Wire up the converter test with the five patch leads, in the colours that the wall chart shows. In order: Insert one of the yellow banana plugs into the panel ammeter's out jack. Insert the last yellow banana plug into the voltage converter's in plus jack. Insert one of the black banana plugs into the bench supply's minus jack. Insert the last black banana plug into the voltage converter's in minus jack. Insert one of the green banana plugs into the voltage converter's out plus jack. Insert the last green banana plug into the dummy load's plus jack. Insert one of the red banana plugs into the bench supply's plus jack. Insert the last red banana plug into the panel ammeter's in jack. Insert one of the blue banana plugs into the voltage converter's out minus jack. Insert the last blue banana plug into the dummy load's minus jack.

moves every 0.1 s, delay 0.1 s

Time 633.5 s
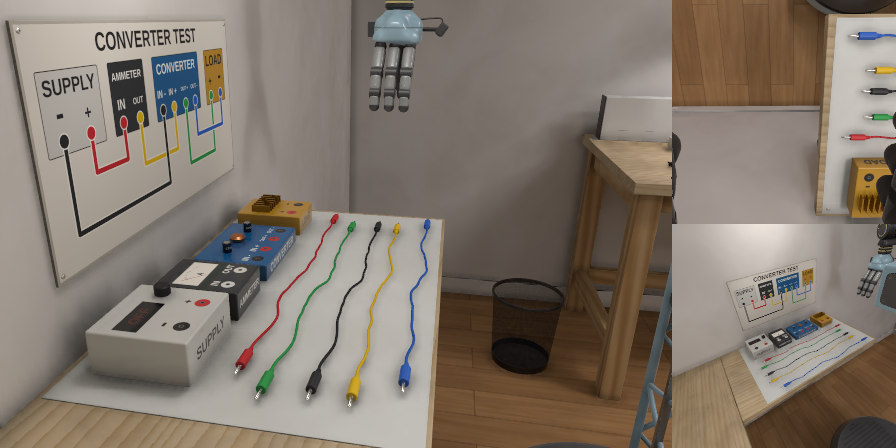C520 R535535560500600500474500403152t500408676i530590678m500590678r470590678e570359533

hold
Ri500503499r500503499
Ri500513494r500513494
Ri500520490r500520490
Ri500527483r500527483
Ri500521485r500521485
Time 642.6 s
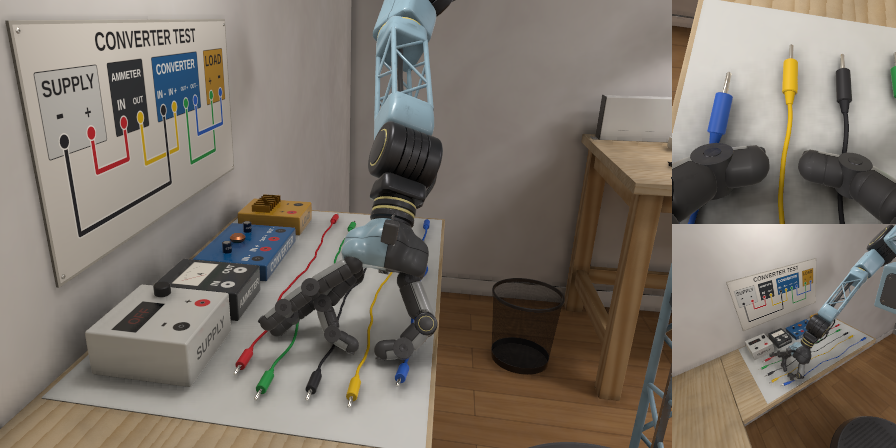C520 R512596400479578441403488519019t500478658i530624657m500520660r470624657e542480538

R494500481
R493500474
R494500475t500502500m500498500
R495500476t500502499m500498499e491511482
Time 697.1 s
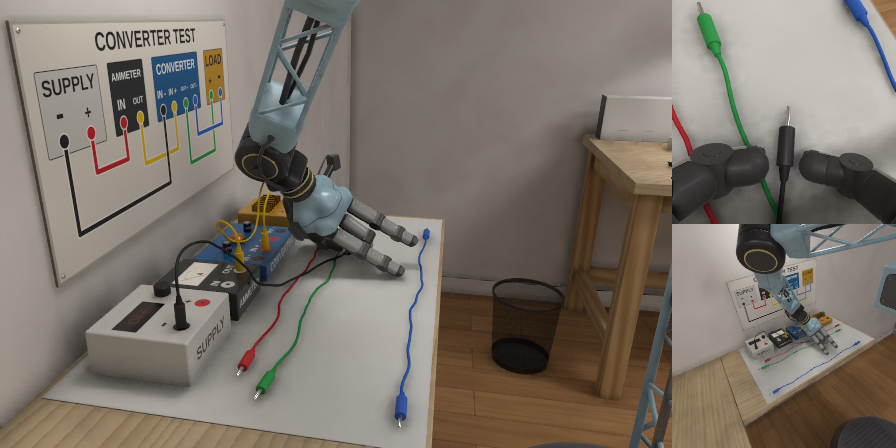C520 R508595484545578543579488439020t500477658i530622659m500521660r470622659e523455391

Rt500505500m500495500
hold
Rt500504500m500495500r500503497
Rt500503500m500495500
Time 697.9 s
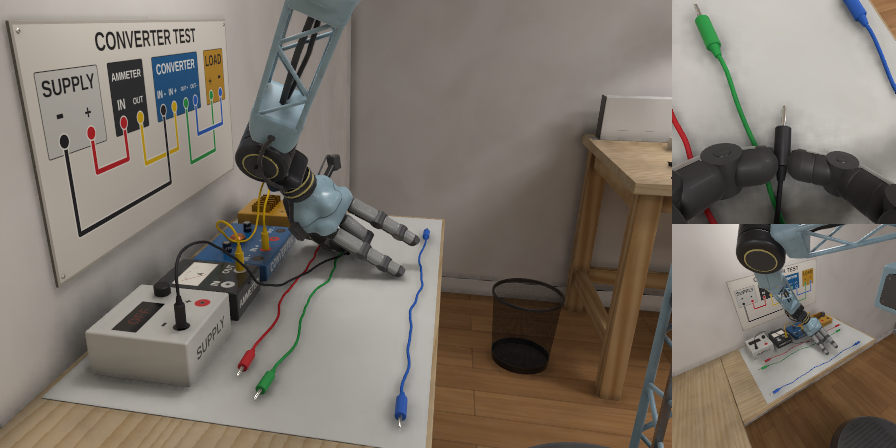C520 R508595484545578543579488439006t500483658i530625657m500512660r470621660e523455391

Rt500507496i500494505m500487493r500499500
Rt500511493i500493506m500481488r500496503
Ri500492506r500494505
Rt500512493i500492506r500494504
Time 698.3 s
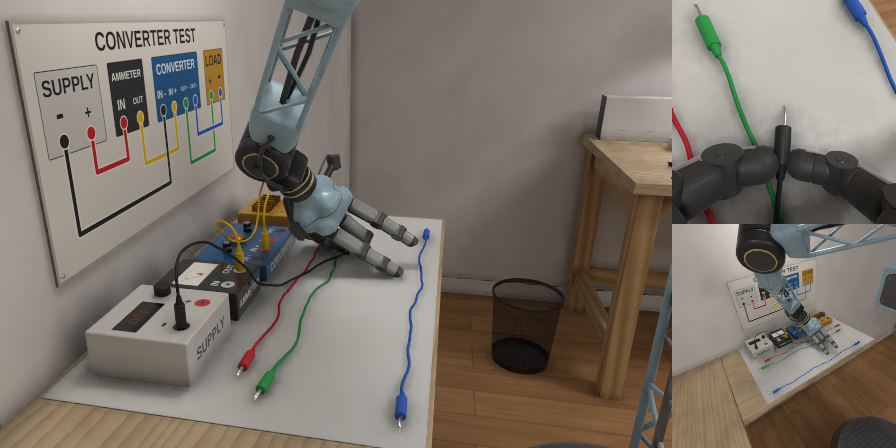C520 R508595484545578543579488439005t500484659i530619662m500512661r470616664e523455391

Ri500492506r500494504
Ri500492505r500494504
Ri500492505r500492505
Ri500492505
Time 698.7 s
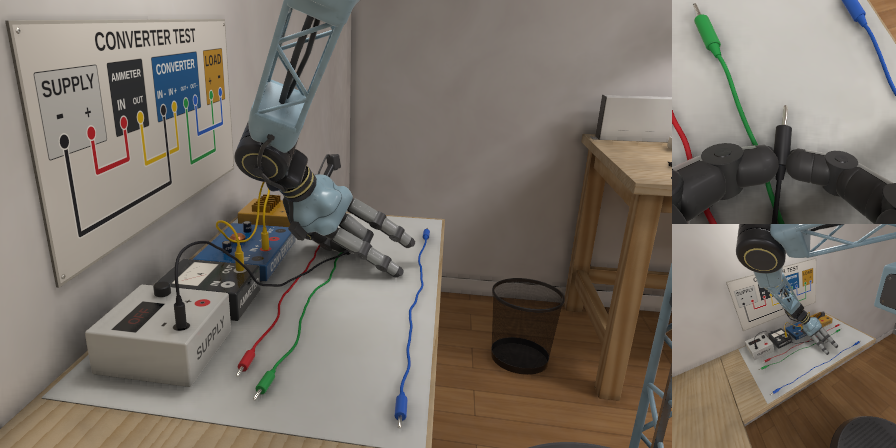C520 R509594483546578543578487439005t500484659i530609669m500512661r470614666e522454391

Ri500492505r500492505
Ri500492504r500492505
Ri500493503r500492505
Ri500495502r500492505
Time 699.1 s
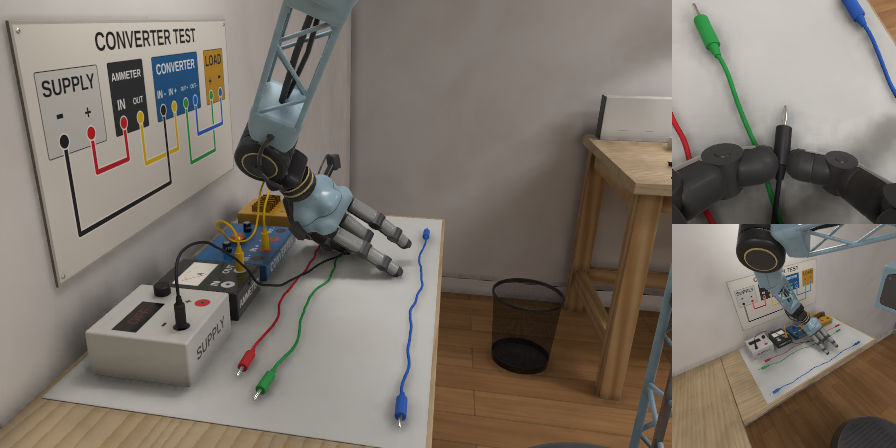C520 R509594483546578542578487439005t500484659i530598675m500512661r470612667e522454392

Rt500513492i500497502m500480487r500492505
R500497501t500515490m500477485
R500493501r500492505
R499486501500503500500i500499500r500492505
R498481500498507497500r500492505
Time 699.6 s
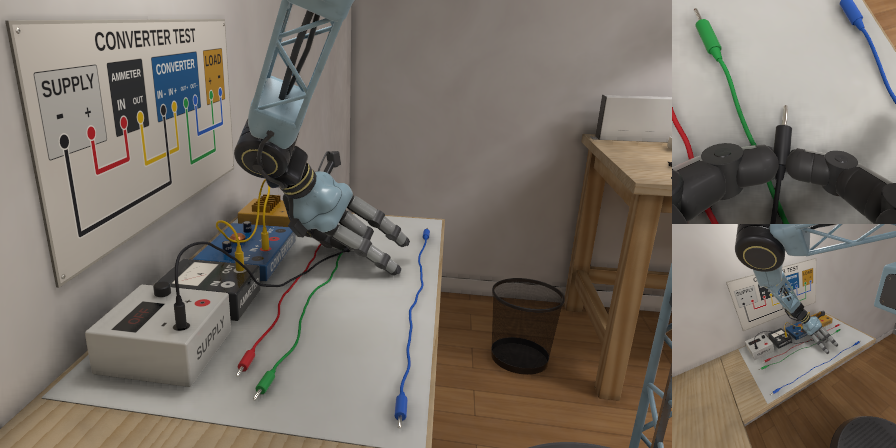C520 R509593484546578543578487439005t500484659i530595676m500511661r470606671e522453391

R497477500496512495500r500492504
R497476500494517493500
R495474498494522496500
R494471497495526500500r500497501
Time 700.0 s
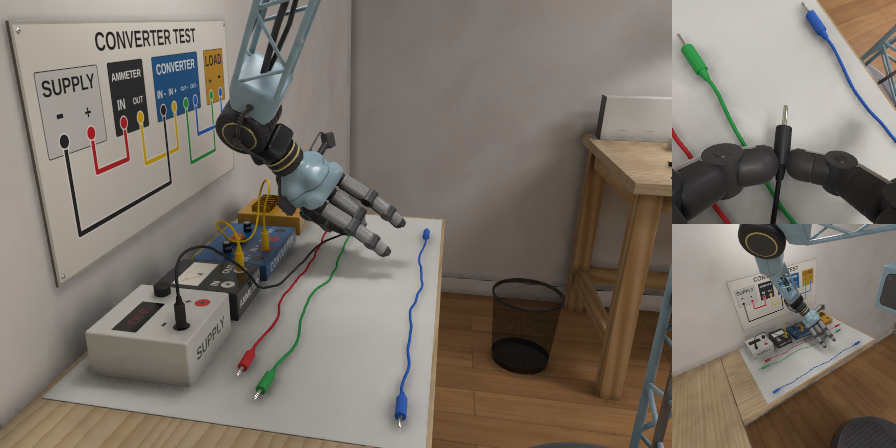C520 R508583483557577529565479427005t500484659i530595676m500511661r470597675e518447398

R493469494498526508500
R493469492502524514500
R492470489505518520500
R491472487506513524500e515443483
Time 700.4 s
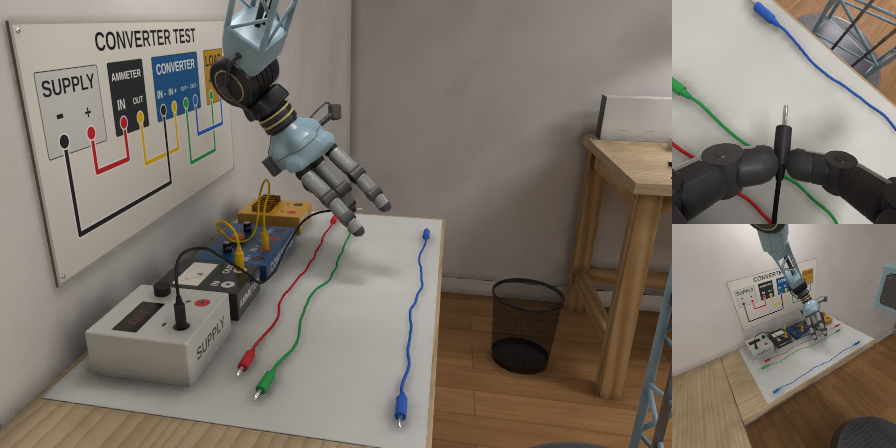C520 R505572480553584509540485409005t500484659i530595676m500511661r470595676e514434407

R489473486506507526500e520436482
R487475486506502527500e522437486
R486479487505498526500e520441495
R486483489503496524500e514445510
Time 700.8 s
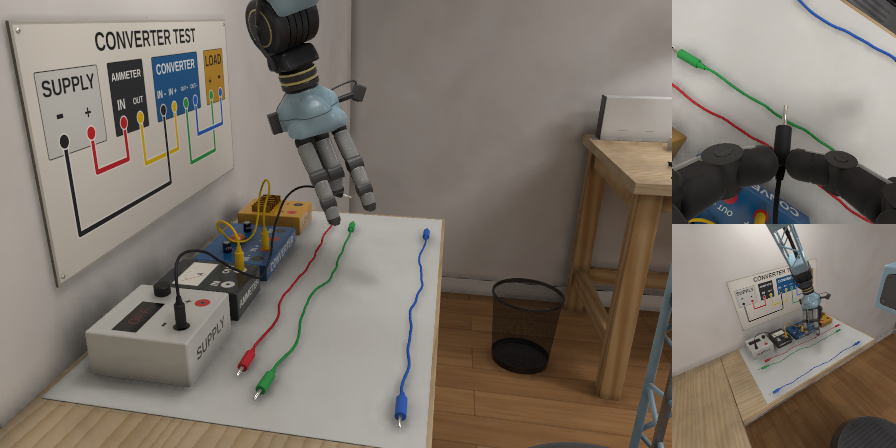C520 R500563475525596512533503406005t500484659i530595676m500511661r470595676e521410400

R487486491501495520500e507449527
R489489494500495516500e504459528
R491492495499495512500e502475520
R492495495499495510500e503489506
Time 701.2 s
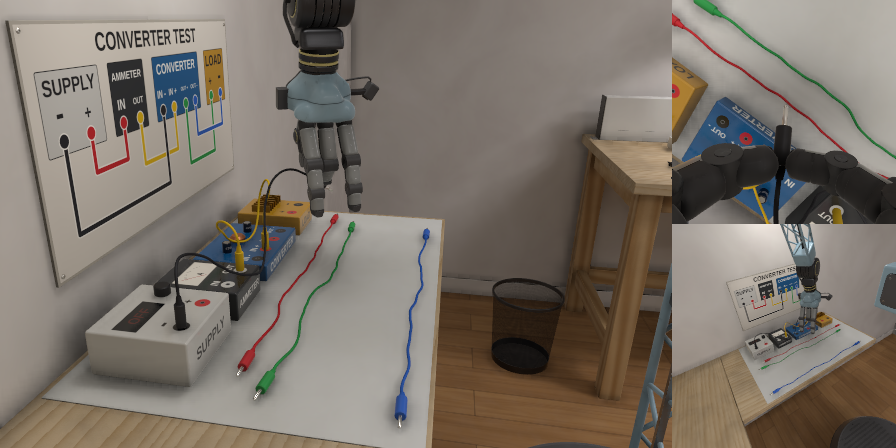C520 R494557471494599515536516408005t500484659i530595676m500511661r470595676e525390407

R492496495499495509500e504501490
R492496496499495509500e507512474
R488495495497493512500
R482496494494489516500
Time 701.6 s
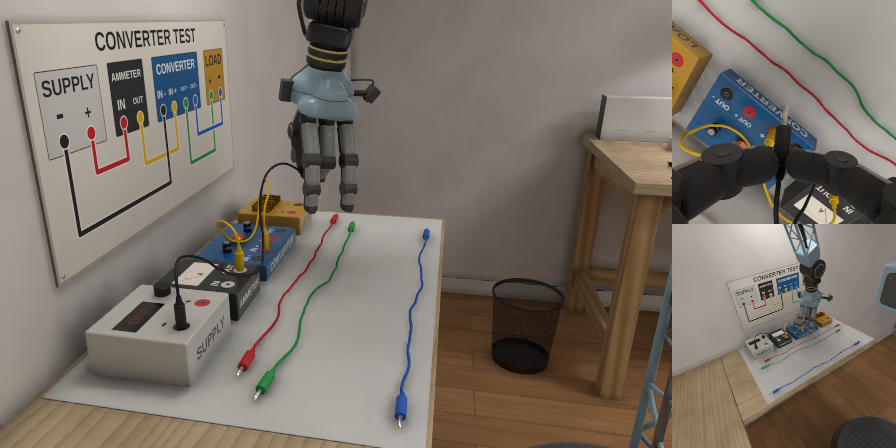C520 R490555469480597513540520411005t500484659i530595676m500511661r470595676e526389405

R476496494492486519500
R473500495489484519500
R473506495486482519500
R475514496483481516500
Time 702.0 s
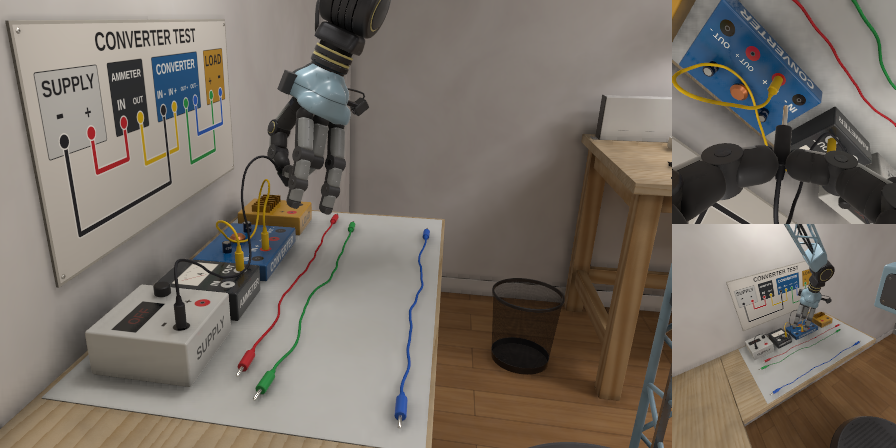C520 R482554467460592499550521416005t500484659i530595676m500511661r470595676e526401396

R479522497481481514500e464548548
R486528498479481511500
R493531499478482508500
R496528501479484506500
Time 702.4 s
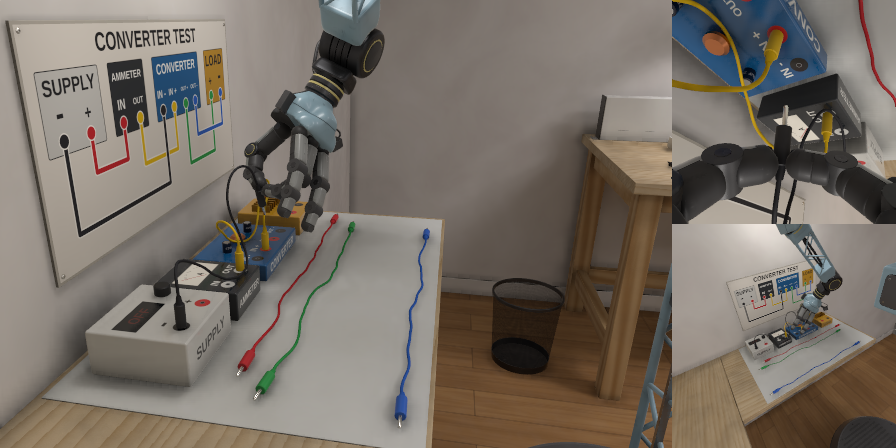C520 R472562464448577463569512429005t500484659i530595676m500511661r470595676e513419412

R499525502482487505500
R500523501487490503500
R501521500491493502500
R500516500
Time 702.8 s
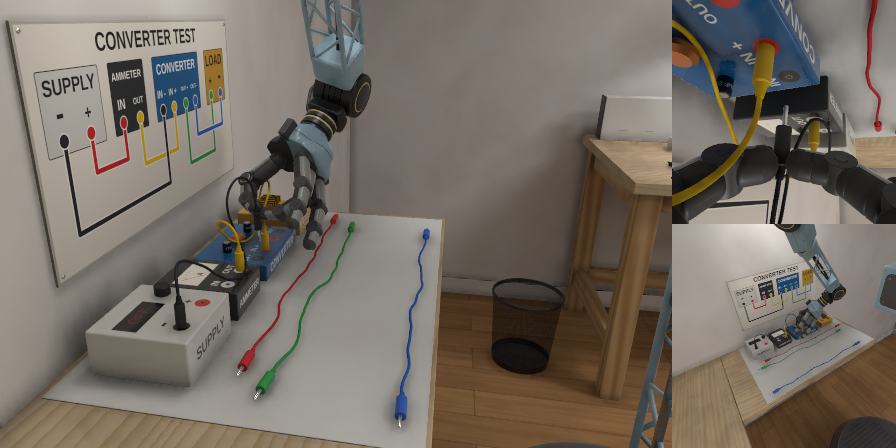C520 R471572464452563440579503439005t500484659i530595676m500511661r470595676e505436433

R500510500
R501505499
hold
hold
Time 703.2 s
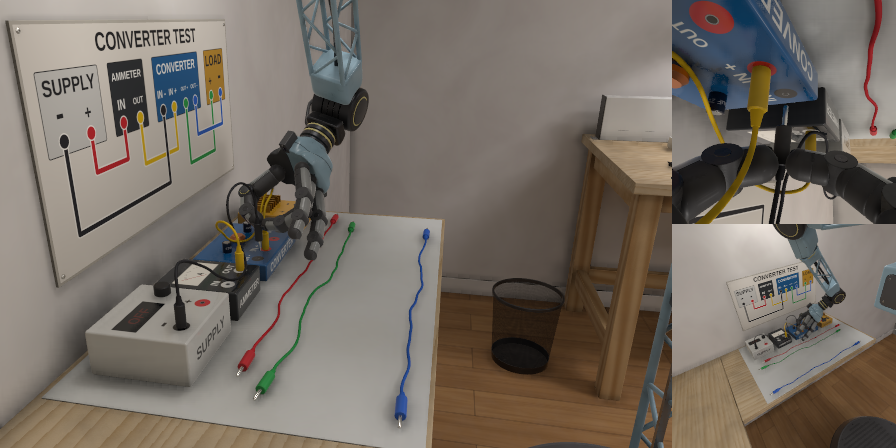C520 R472576464452561437581502441005t500484659i530595676m500511661r470595676e505441437

hold
R499502499500500501500
R498504498501500502500
R498506498502500502500
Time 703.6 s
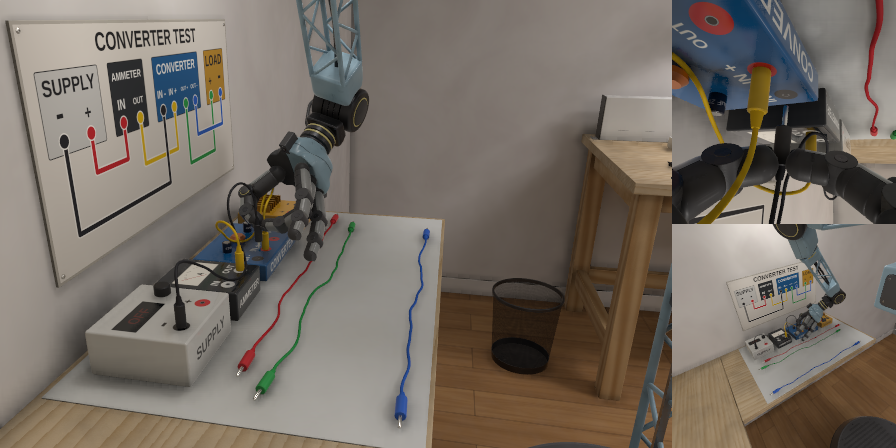C520 R471576464452561437580502441005t500484659i530595676m500511661r470595676e505441437

R499506498
R500506498501500501500
R500505500
R501504501
